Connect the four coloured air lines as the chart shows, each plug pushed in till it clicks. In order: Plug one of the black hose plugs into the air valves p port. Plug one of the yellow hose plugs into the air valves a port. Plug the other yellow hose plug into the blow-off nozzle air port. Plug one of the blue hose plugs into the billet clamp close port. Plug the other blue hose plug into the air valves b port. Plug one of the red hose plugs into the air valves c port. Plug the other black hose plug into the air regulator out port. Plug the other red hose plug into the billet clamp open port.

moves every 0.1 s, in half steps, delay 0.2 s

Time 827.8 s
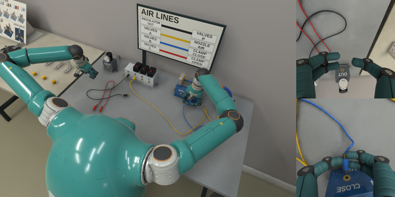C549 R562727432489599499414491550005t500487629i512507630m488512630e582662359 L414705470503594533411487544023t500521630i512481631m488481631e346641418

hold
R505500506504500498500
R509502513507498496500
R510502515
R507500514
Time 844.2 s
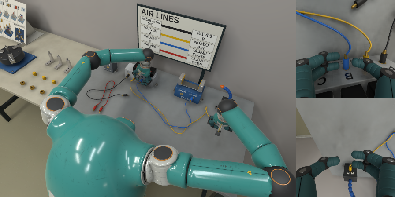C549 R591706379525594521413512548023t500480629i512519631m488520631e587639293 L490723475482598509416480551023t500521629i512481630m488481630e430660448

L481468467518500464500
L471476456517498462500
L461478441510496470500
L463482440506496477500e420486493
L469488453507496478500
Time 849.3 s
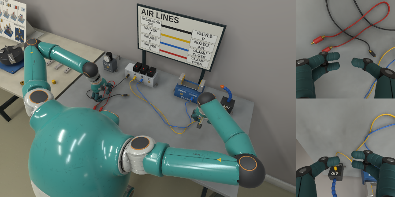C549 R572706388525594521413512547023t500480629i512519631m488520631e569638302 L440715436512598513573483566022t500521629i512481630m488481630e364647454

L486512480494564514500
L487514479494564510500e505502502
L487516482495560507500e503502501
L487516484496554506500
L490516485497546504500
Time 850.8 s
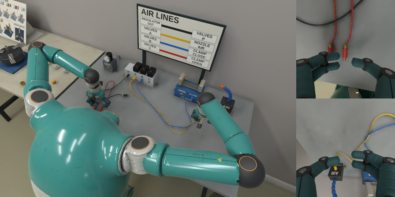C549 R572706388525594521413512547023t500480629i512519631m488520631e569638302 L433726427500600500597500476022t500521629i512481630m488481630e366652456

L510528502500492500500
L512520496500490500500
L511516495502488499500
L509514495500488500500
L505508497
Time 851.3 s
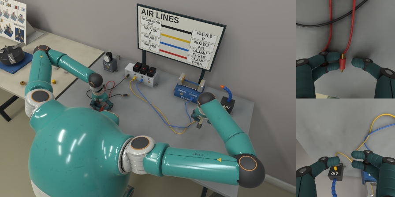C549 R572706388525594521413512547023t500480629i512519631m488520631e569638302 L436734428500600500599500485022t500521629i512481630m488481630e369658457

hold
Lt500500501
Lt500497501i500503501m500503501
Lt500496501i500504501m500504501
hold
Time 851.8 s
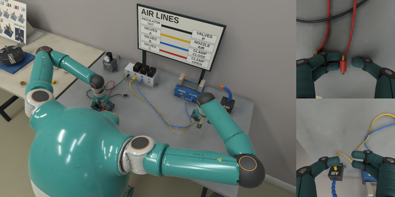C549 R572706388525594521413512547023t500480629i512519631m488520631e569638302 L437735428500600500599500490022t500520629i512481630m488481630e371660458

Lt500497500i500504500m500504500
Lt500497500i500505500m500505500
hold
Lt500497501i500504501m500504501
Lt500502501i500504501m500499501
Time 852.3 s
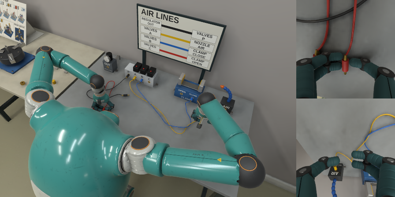C549 R572706388525594521413512547023t500480629i512519631m488520631e569639302 L437735428500600500599500490012t500515629i512486630m488486630e371660458

Lt500501500i500499500m500501500
Lt500498498i500501499m500502499
Lt500496497i500502498m500503498
Lm500503499
Lt500495498i500503499m500503499
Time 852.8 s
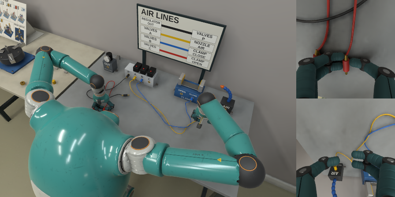C549 R572706388525594521413512547023t500480629i512519631m488520631e569639302 L437735428500600500599500490010t500515629i512489630m488488630e371660458

Lt500496499
hold
Lm500504499
hold
L500500500t500494498i500505499m500505499
L500492500t500489494i500509496m500509496
L500482500t500484490i500513493m500514493
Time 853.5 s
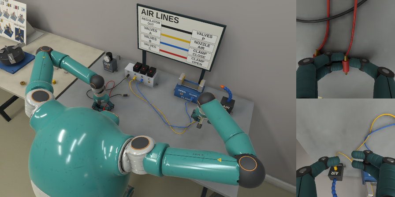C549 R572706388525594521413512547023t500480629i512519631m488520631e569638302 L437735428500600500599500490008t500514628i512489629m488488629e371660458

L500472500t500483489i500514492m500515492
L502464499500498500500
L512456505502494499500
L522454512501484497500
L533460517504466494500i500514492e514474502
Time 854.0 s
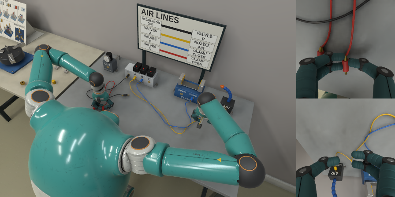C549 R572706388525594521413512547023t500480629i512519631m488520631e569638302 L437730427500600500600500490005t500513628i512491630m488489630e370656458

L539470520508448489500e519480502
L542478521512440483500e514490502
L542484521512440476500e510498502
L542488521509440473500
L541490524506440472500
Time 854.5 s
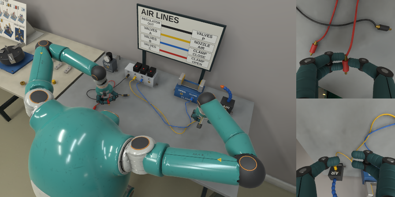C549 R572706388525594522413512547023t500480629i512519631m488520631e569638302 L446720432507600507596491525005t500513628i512491630m488489630e374651458

L544492525503438474500
L546494524497438477500
L548496525492438479500
L548498528487436479500
L548500529486436480500
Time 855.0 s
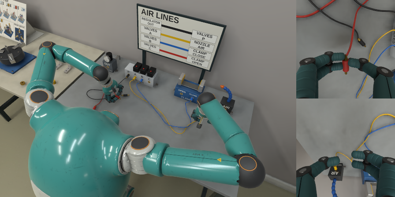C549 R572706388525594521413512547023t500480629i512519631m488520631e569638302 L458718439522595520564470571005t500513628i512491630m488489630e378654459

L548500529485438483500
L550502528484438486500
L550502528485438488500
L548504529483438493500e552508501
L548506529483438497500
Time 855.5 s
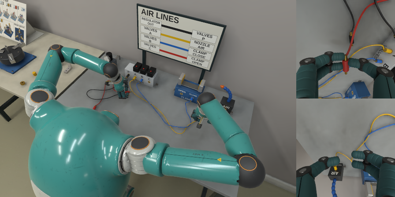C549 R572706388525594521413512547023t500480629i512519631m488520631e569638302 L471717446525594521508476597005t500513628i512491630m488489630e387659460

L549506531485438505500
L549508531485438510500
L548510529486440516500
L547514530488442520500
L542514530492446520500
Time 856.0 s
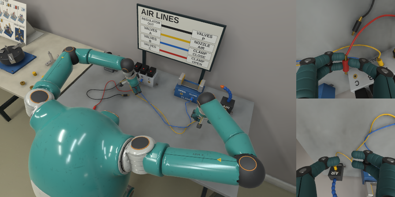C549 R572706388525594521413512547023t500480629i512519631m488520631e569639302 L485719454512598518452489587005t500513628i512491630m488489630e405661459

L539518529496452518500
L534518528497462517500
L526520525498472514500
L520520521500484509500
L513518518
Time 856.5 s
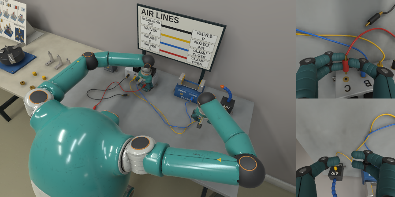C549 R572706388525594521413512547023t500480629i512519631m488520631e569639302 L495723462487599510420484558005t500513628i512491630m488489630e428663450

L507510510
L500504504
hold
hold
L505500509504500498500
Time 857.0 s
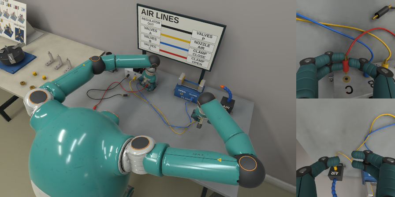C549 R572706388525594521413512547023t500480629i512519631m488520631e569639302 L498727465482598509417480552005t500513628i512491630m488489630e435665446

L508500516505498497500
L511500517
L507500514502500499500
L505500513
L505500513
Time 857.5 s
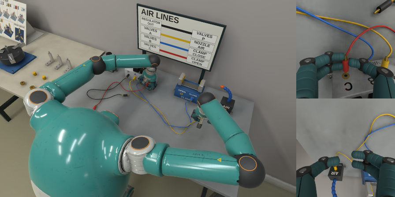C549 R572706388525594521413512547023t500480629i512519631m488520631e569639302 L500727468484598511416480551005t500513628i512491630m488489630e437665445

L505498515
L507498519
L505498520
L505498520
L507498523
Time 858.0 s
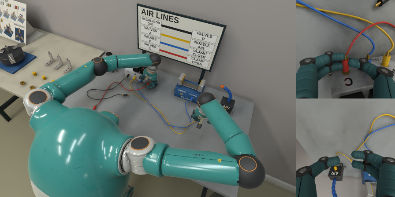C549 R572706387525594521413512547023t500480629i512519631m488520631e569639302 L501727470484598511417480551005t500513628i512491630m488489630e439665443

L506500526
L505500520
hold
L502500513
L501500506
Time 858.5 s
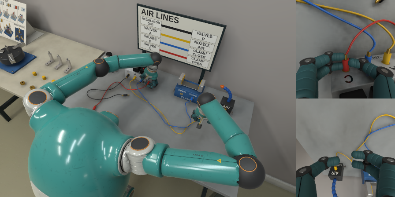C549 R572705387525594522413512547023t500480629i512519631m488520631e569639302 L502727472484598511417480552005t500513628i512491630m488489630e441665441

L499500503
L499500498
L499502498
L498502496
hold
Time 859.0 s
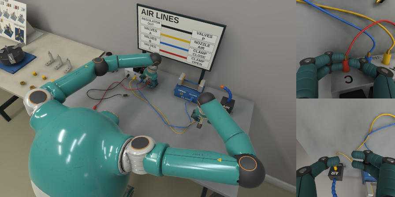C549 R572706388525594521413512547023t500480629i512519631m488520631e569639302 L501727471484598512416480551005t500513628i512491630m488489630e440665443

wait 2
Lt500489493i500508495m500510494
Lt500499499i500498499m500500499
Lt500507501i500491500m500493500
Lt500508502i500490501m500492500
Lt500508501i500491501m500492500
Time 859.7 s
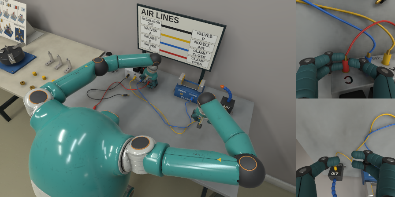C549 R572706388525594521413512547023t500480629i512519631m488520631e569639302 L501727471484598512416480551006t500513629i512490630m488488630e439665443

Li500496501m500496501
Lt500501499
L500496500t500499500
L502480495m500501500
L504464489e496474502
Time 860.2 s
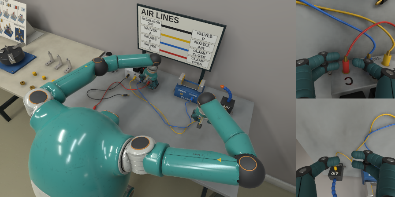C549 R572706388525594521413512547023t500480629i512519631m488520631e569639302 L501727471484598512416480551024t500522629i512480631m488480631e439665443

L494460483502504495500e471470522
L482464478503510487500e438480541
L471476479506516477500e410490552
L468484480509522469500
L461490480511528465500
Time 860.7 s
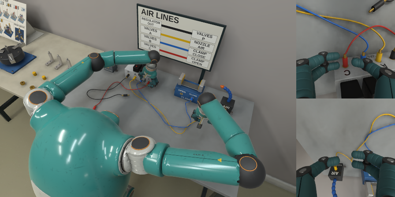C549 R572706388525594521413512547023t500480629i512519631m488520631e569639302 L500719467489598514417483554022t500520630i512480631m488481631e433660448

L457492477514532466500
L448492472515538472500
L439496468515544486500
L432500467513548500500
L430506468513550512500
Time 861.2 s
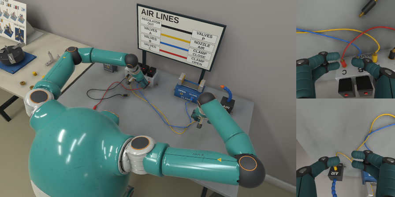C549 R572706388525594521413512547023t500480629i512519631m488520631e569638302 L489716462522595524432498573022t500520630i512480631m488481631e402661459

L432512472513550518500
L438518475512546519500
L448522481510540515500
L461526489508534512500
L477528494506522508500
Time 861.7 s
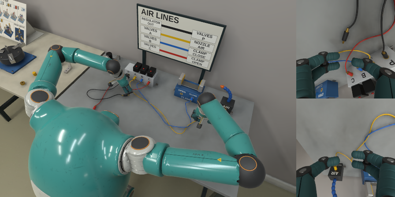C549 R572706388525594521413512547023t500480629i512519631m488520631e569638302 L471718454526593524471483594022t500520630i512480631m488481631e384659460

L488528499503510505500
L496518502
L501508502500500500500
hold
L500500500
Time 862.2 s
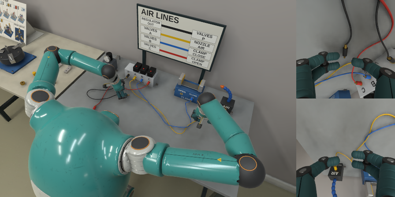C549 R572706388525594521413512547023t500480629i512519631m488520631e569638302 L465725453524594524490478597022t500520630i512480631m488481631e380661459

hold
L500506504491500509500
L499516507480500519500
L500524509474500524500
L500524509475498526500
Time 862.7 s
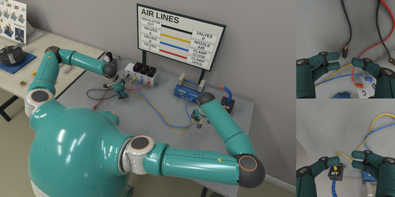C549 R572706388525594521413512547023t500480629i512519631m488520631e569638302 L465726453520596520491481598022t500520630i512480631m488481631e381661459

L501524506480498522500
L500524504483500515500
L499524503489500510500
L499520503496500504500
L500516500
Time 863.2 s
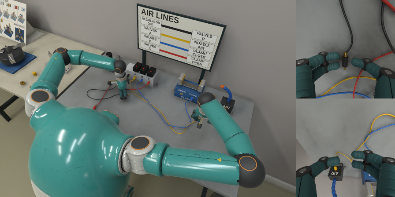C549 R572706388525594521413512547023t500480629i512519631m488520631e569638302 L465732455501600501492499600022t500520630i512480631m488481631e390663460

L500514500t500499500i500502500m500502500
L500510500t500495500i500505500m500505500
hold
Li500505500m500505500
Lt500497500i500504500m500505500
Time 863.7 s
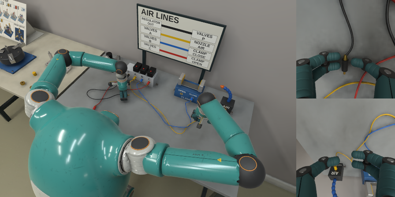C549 R572706388525594521413512547023t500480629i512519631m488520631e569638302 L465735455500600500492500600017t500518629i512483630m488483630e391665460

Li500504500m500505500
Lt500502501i500504501m500500501
Li500504501
Li500504501
L498506501t500498500i500499500m500501500
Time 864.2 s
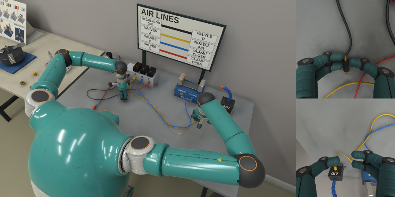C549 R572706388525594521413512547023t500480629i512519631m488520631e569638302 L465735455500600500492500600010t500515629i512489630m488488630e391666460

Lt500496498i500500499m500503499
Lt500494497i500500499m500504498
Lt500495498i500502499
Lm500504499
Li500503499
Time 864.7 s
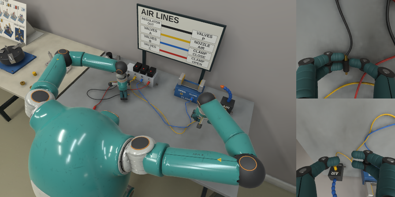C549 R572706388525594521413512547023t500480629i512519631m488520631e569638302 L465735455500600500492500600008t500514628i512490629m488488629e391666460

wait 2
L498494501t500494497i500504498m500506498e500488500
L498484501t500489494i500509496m500510496
L500472500t500483490i500513493m500514492
L498466501m500514492
L488460508503496496500i500513493m500515492
